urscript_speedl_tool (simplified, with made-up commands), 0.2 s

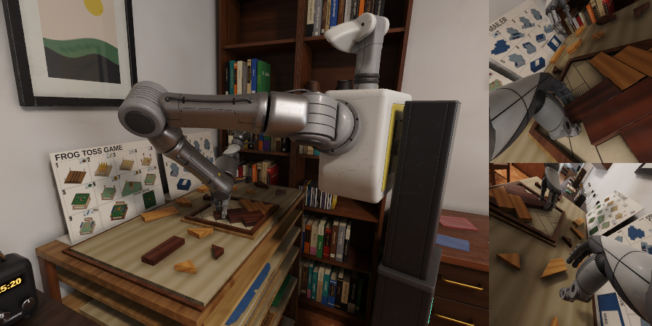R -68 343 1330, -2 100 -3, -62 -4 -79, 54, tips 13 16 134, 26 86 136, 7 86 135, -11 43 71. L -83 409 950, -1 100 3, 33 4 -94, 48, tips 13 -18 134, 26 -82 135, 7 -83 135, -11 -46 61. Base. Camera 449, 0 22 98, 100 -1 0

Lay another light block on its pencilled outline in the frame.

right: speedl(in_tool([0.000, 0.000, 0.000, 0.00, 0.00, 0.00]), a=5)
right: rq_move(123)
right: set_thumb([0.000, 0.000, 0.000])
right: set_index([0.000, 0.000, 0.000])
right: set_middle([0.000, 0.000, 0.000])
right: set_ring([0.000, 0.000, 0.000])
left: speedl(in_tool([0.000, 0.000, 0.000, 0.00, 0.00, 0.00]), a=5)
left: rq_move(122)
left: set_thumb([0.000, 0.000, 0.000])
left: set_index([0.000, 0.000, 0.000])
left: set_middle([0.000, 0.000, 0.000])
left: set_ring([0.000, 0.012, 0.024])
set_base([0.000, 0.000, 0.00])
